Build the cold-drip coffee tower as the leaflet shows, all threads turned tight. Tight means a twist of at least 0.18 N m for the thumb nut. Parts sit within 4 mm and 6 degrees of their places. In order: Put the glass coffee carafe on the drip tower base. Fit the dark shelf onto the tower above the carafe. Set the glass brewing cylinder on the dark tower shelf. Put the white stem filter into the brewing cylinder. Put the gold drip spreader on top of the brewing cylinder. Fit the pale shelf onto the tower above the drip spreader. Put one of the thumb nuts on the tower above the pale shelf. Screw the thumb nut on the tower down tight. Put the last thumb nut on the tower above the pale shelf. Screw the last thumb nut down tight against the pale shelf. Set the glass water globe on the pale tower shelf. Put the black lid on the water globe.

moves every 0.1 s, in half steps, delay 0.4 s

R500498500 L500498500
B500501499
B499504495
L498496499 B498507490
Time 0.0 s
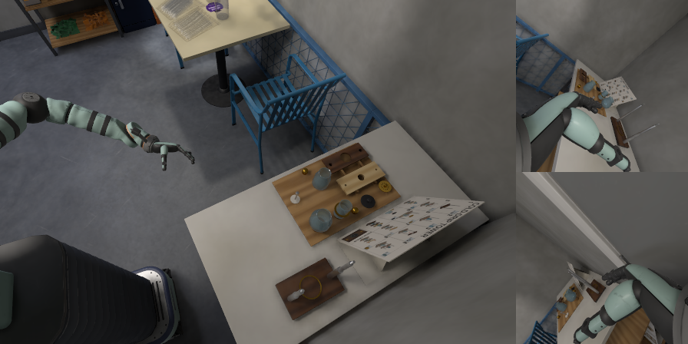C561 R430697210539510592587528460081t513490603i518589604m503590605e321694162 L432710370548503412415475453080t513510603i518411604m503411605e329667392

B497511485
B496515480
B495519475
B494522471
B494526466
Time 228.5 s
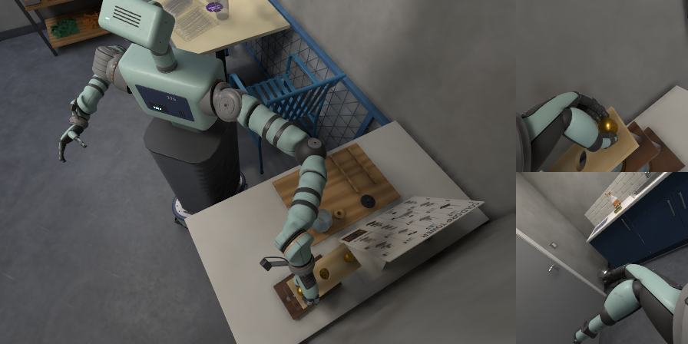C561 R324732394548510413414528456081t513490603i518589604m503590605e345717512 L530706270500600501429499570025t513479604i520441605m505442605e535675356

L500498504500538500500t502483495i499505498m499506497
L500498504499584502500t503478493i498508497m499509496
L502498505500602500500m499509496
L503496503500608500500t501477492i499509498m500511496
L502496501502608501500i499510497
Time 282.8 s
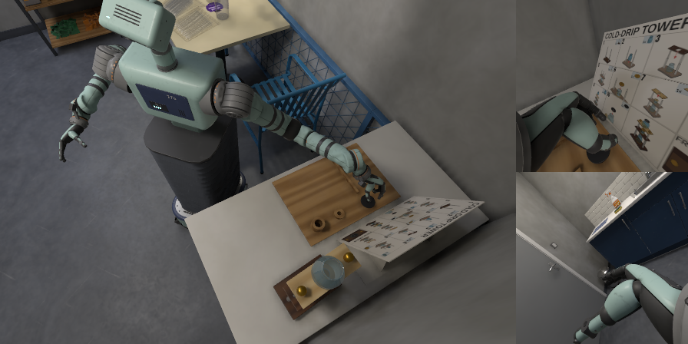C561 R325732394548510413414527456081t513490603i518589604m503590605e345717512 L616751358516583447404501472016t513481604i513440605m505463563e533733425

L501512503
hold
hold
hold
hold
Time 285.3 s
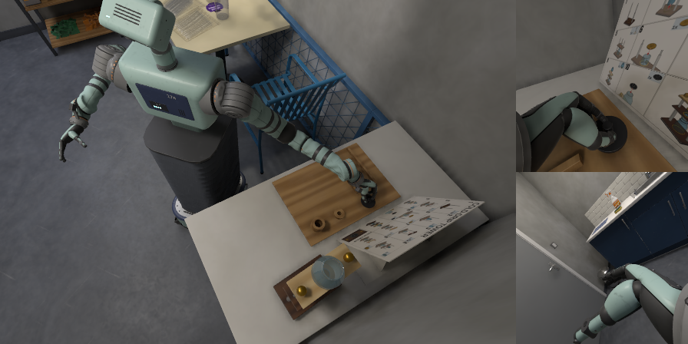C561 R325732394548510413414527456081t513490603i518589604m503590605e345717512 L620772365522583448408500462007t513475604i513447605m505463563e529736424

Lt501484494i503516493m500500497
Lt502482493i503516493
L498494499t501482494i502516494m500500497
L498488499t502482494
L499478497m500500497
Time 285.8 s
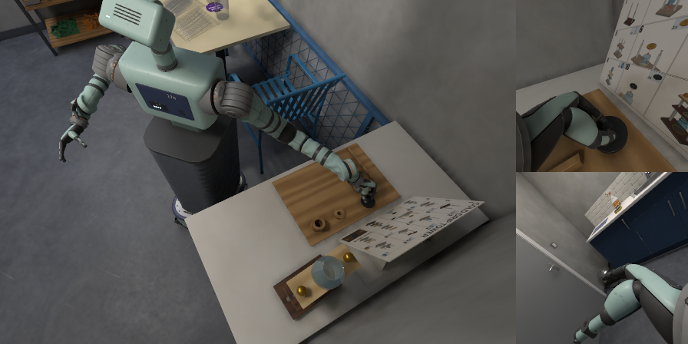C561 R325732394548510413414527456081t513490603i518589604m503590605e345717512 L620772365522583448408500462005t513474604i514450605m505463561e529736424

L495464491502502501500i503517493
L490452483502504501500
L485438468500506500500t502483494m500500497
L480428455500510500500
L473420445500514500500e519488486
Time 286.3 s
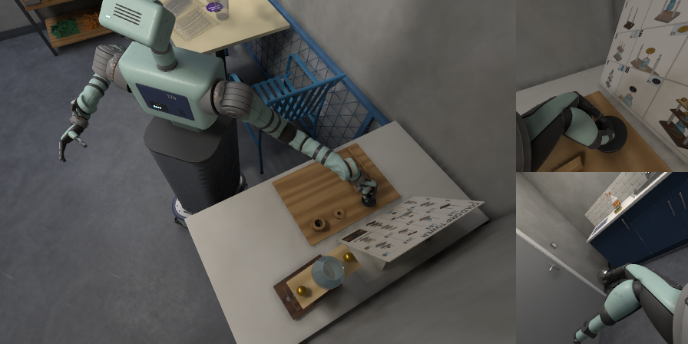C561 R325732394548510413414527456081t513490603i518589604m503590605e345717512 L619768364521583448407500462004t513473604i513449605m505463557e530736424

L467416439500516500500m500500498e521484481
L465414438500516500500e520484472
L465412438500516500500e521482465
L464414440500516500500e522480463
L460414440500516500500e522476462
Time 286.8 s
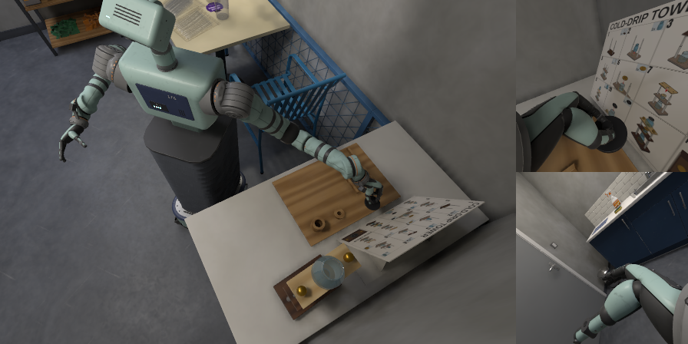C561 R325732394548510413414527456081t513490603i518589604m503590605e345717512 L613749352516583447404500472004t513473604i513450605m505463554e534733420

L459416442500518500500
L459414442499518502500
L457414441499518502500
L455416442498518499500
L452416443498518499500
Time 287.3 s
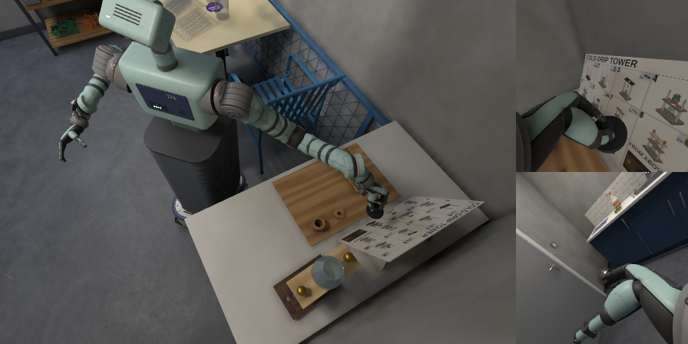C561 R325732394548510413414527456081t513490603i518589604m503590605e345717512 L603726335508583445401501487004t513473604i513450605m505463553e540727410

L452418443500520500500e520454452
L450420443500520500500
L446422443500520500500
L444424442500520500500
L441426443499520502500
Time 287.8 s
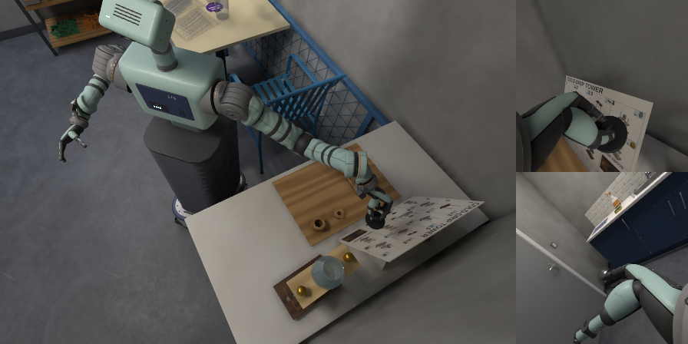C561 R325732394548510413414527456081t513490603i518589604m503590605e345717512 L590703319498583444400500505004t513473604i513450605m505463553e545717395

L436430441497520501500
L432438439498520499500
L430448439500522500500
L426456439499522502500
L423472440497520501500
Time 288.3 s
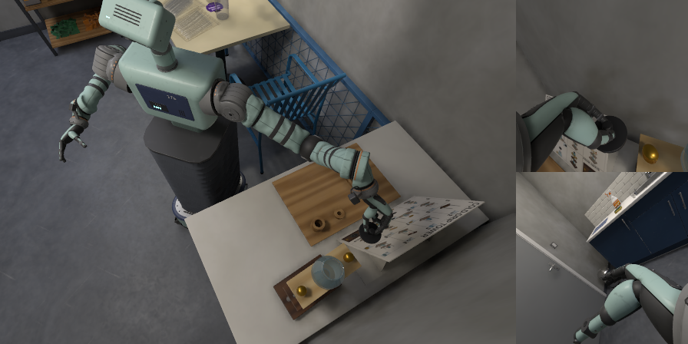C561 R325732394548510413414527456081t513490603i518589604m503590605e345717512 L574683302487583446403500523004t513473604i513450605m505463553e547702381

L427488446497520501500
L441504458499516502500
L457518469499512502500
L475522483
L489518495
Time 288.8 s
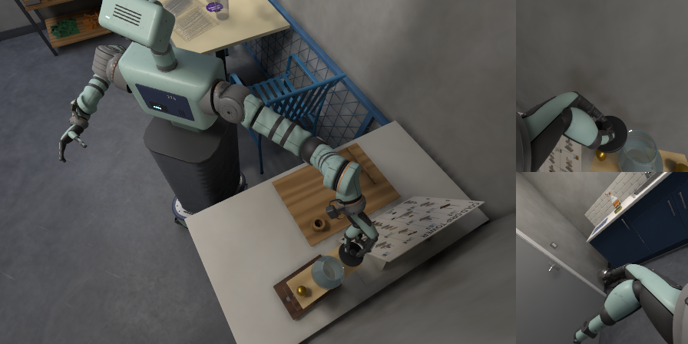C561 R324732394548510413414528456081t513490603i518589604m503590605e345717512 L554674286477583449409500541004t513473604i513450605m505463553e545690371

L496508500498502499500
hold
hold
hold
hold
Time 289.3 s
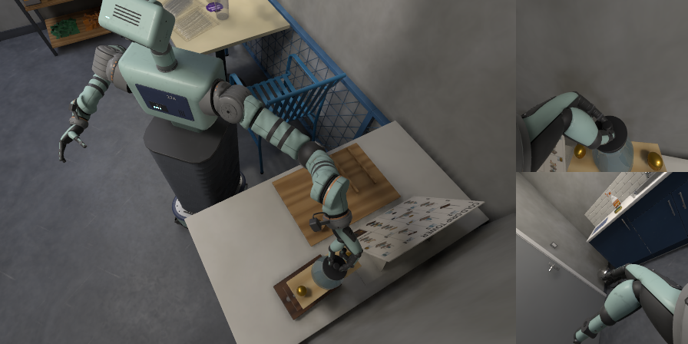C561 R325732394548510413414528456081t513490603i518589604m503590605e345717512 L548679281474583451412500547004t513473604i513450605m505463553e543693369

hold
L498496504
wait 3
L501502503499500502500
L502506501
L502510501
L499512502
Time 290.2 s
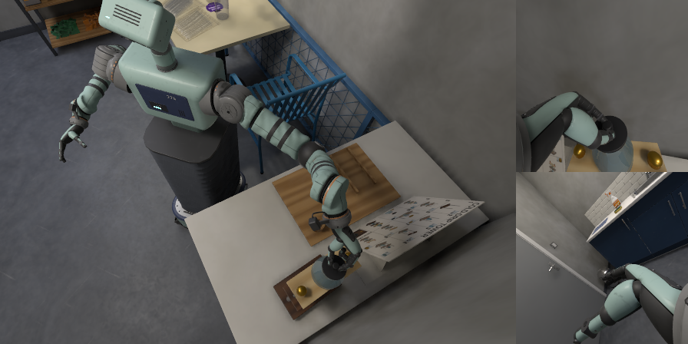C561 R325732394548510413414528456081t513490603i518589604m503590605e345717512 L547679281474583450412500547004t513473604i513450605m505463553e543693370

L499508502
L499504502
hold
hold
L497498501t501487496i502513496m500499499
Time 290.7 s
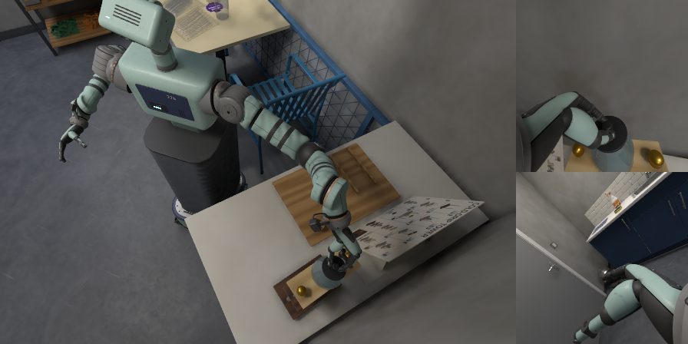C561 R325732394548510413414528456081t513490603i518589604m503590605e345717512 L548682281473582450412499547004t513473604i513450605m505463553e543696370

Lt501496499i501504499m500499500
Lt500501500i500499500m500501500
L499496502t500501500i500499500m500501501
L499488502t500502500i500498500
L498476504t500502500i500498500
L492462514500502500500t500506500i500494500m500500501
L487454527t500506500i500494500m500500504
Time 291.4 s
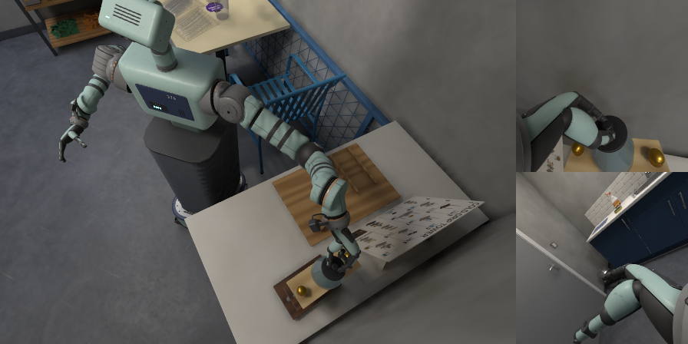C561 R324732394548510413414528456081t513490603i518589604m503590605e345717512 L548683282473582450412500547007t513475604i513448605m505463553e543696371

L478452547500504500500m500500505
L469456565500508500500m500500505
L459468578500510500500m500500505
L453482587502510501500m500500504
L455496583502510501500m500500502e517512542
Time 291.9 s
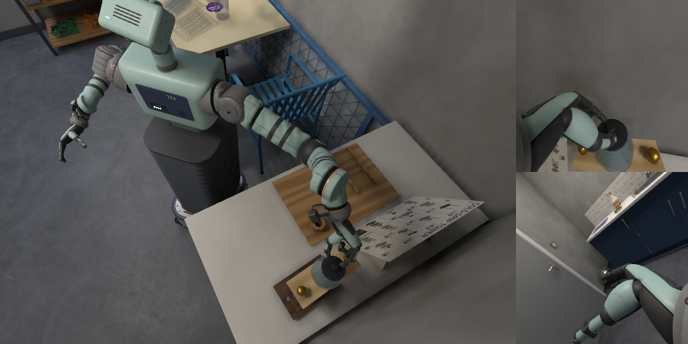C561 R324732394548510413414528456081t513490603i518589604m503590605e345717512 L545674287472582451413499548016t513481604i513441605m505464557e545691372

L460504575502510501500m500500501e513516538
L467510558502508501500
L474512541502506501500
L486506522
hold
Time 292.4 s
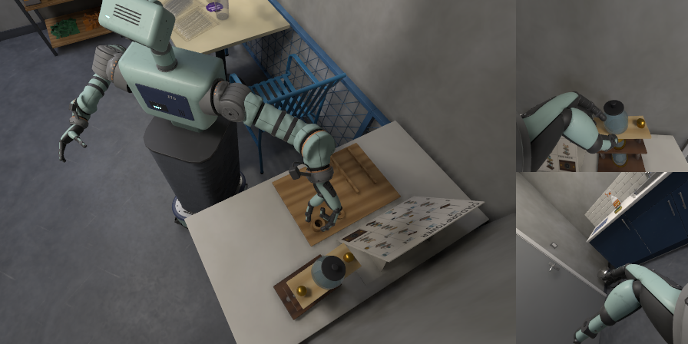C561 R324732394548510413414527456081t513490603i518589604m503590605e345717512 L534670309468582453417500556017t513482604i513440606m505464562e550693383

hold
hold
hold
hold
hold
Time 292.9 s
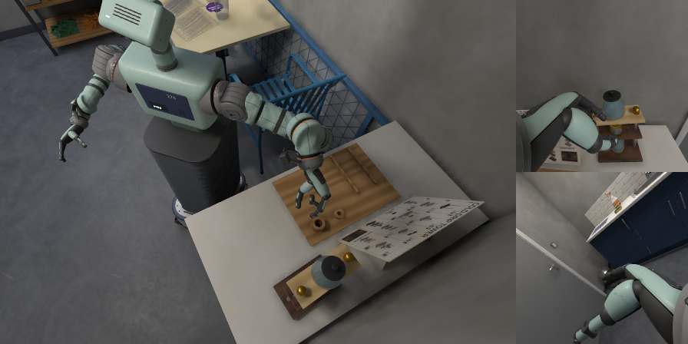C561 R324732394548510413414527456081t513490603i518589604m503590605e345717512 L530672315467582454419500558017t513482604i513440606m505464562e551694387

hold
hold
hold
hold
hold
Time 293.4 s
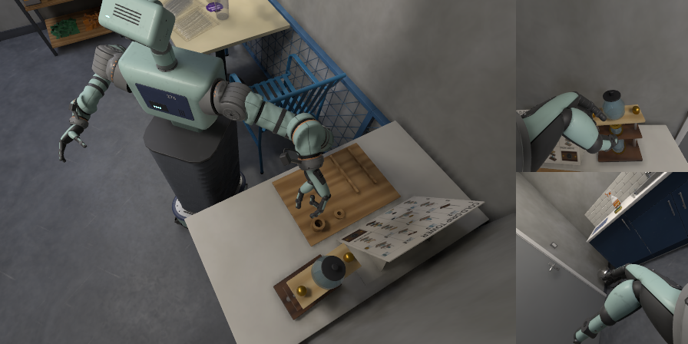C561 R324732394548510413414528456081t513490603i518589604m503590605e345717512 L530672315467582454419499558017t513482604i513440606m505464562e551694387

hold
hold
hold
hold
hold
